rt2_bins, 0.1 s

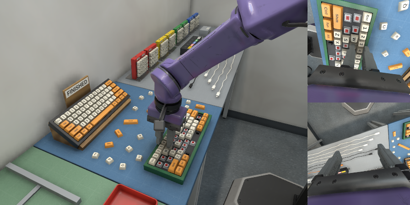R 351 -60 1146, 0 0 -100, 0 100 0, 94. L 428 459 863, 4 -1 -100, 99 12 4, 22. Camera 196 877 1320, 45 -69 -56, -84 -54 0

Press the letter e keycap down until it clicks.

0 128 128 128 128 128 128 0 130 131 138 127 128 133 195
